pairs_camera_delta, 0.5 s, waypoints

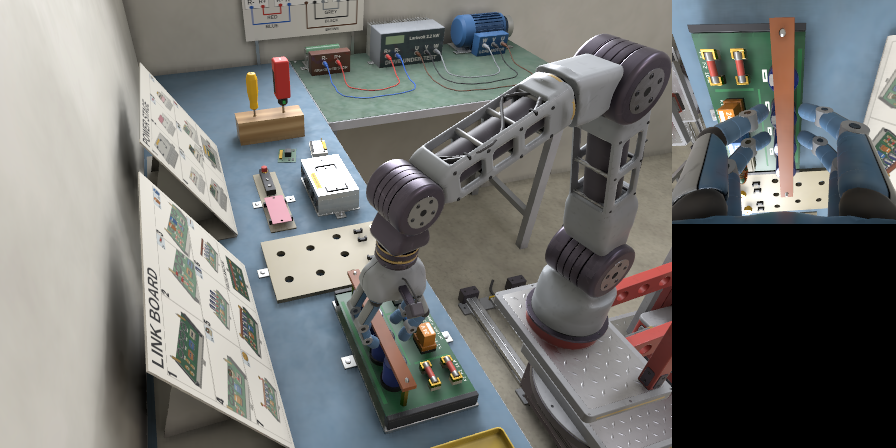R 77 164 798, -4 79 61, -96 15 -26, 32, tips 18 -24 147, 18 24 146, -18 24 147, -18 -24 147. Base. Camera 715, 0 -79 -62

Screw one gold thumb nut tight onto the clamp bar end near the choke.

position x=+23 y=-67 z=+59 rotation rx=+1.9 ry=-15.2 rz=-3.2 grip=+1 thumb thumb_x=+0 thumb_y=-1 thumb_z=+0 index index_x=+0 index_y=+0 index_z=+0 middle middle_x=+0 middle_y=+1 middle_z=+0 ring ring_x=+0 ring_y=+0 ring_z=+0 | base forward=+0 left=+0 turn_left=+0.0
